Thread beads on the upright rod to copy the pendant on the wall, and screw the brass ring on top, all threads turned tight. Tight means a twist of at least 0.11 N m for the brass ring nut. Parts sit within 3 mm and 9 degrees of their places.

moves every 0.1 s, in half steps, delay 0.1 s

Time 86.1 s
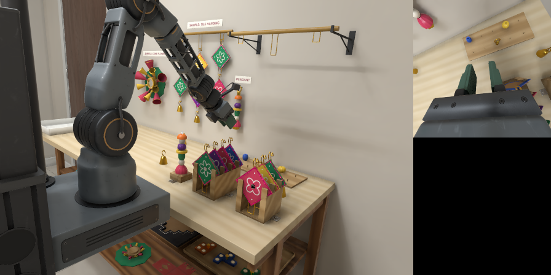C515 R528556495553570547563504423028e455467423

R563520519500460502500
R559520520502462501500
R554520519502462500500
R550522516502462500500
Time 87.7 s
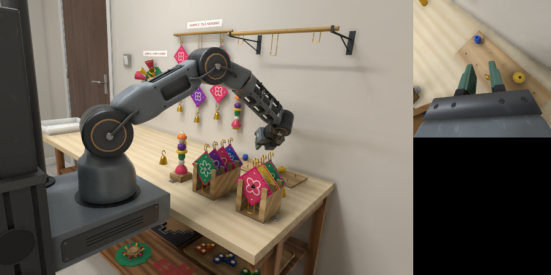C515 R558580505484564576598502519028e499502435

R500544500503474497500
R498542500504482499500
R498526500502490500500
hold
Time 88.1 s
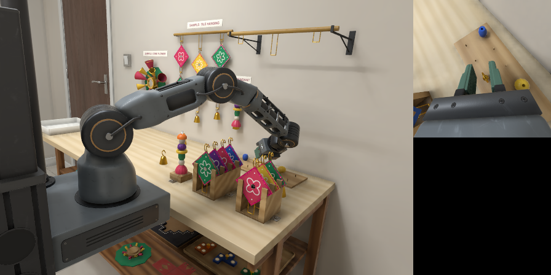C515 R558589505471562573593500536028e506515437

hold
hold
hold
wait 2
R499518502
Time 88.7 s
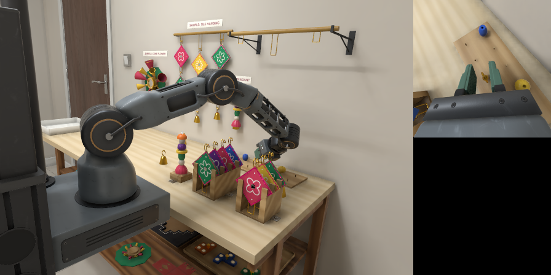C515 R558589505471562573593500536028e506515437

R497536505
R499550504
R500548502
R500538500
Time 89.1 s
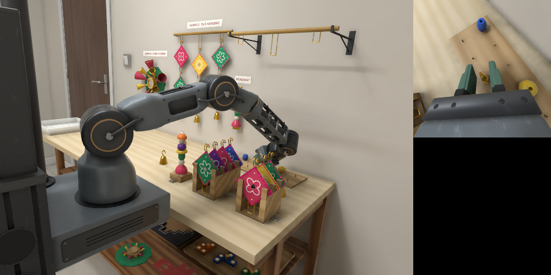C515 R558598506471562573593500537028e507521438

R500526500500500500472
R500514500
hold
hold
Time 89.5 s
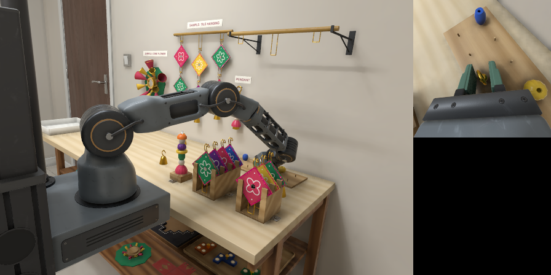C515 R558601506471562573593500537024e508523439

R500500500
hold
hold
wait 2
R500472500
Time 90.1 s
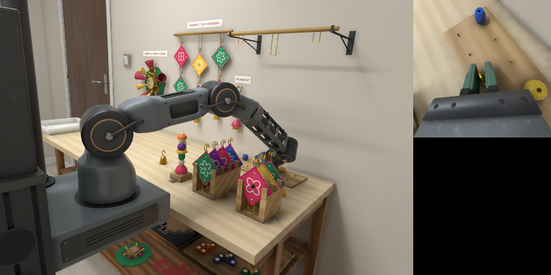C515 R558601506471562573593500537015e508523439

R498442499
R482416492500498500500
R461406485
R445402479500496500500
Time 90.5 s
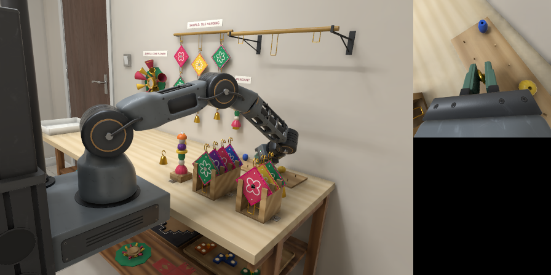C515 R556589505471562573593500537015e503510437

R434406476500496500500
R429414473500496500500
R425416472500496500500
R422416471
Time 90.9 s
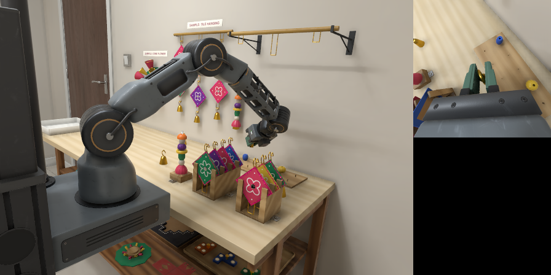C515 R542570500470562573592499539015e491489431

R420418469500496502500
R415426468500494502500
R411434467
R404448465498496500500
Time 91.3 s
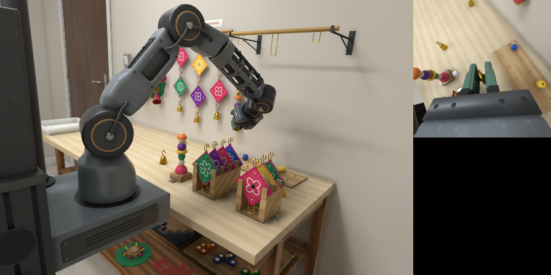C515 R525553494468561572591500541015e475475424

R397462461498494500500
R394480459
R394498459500496502500
R395516461500496502500
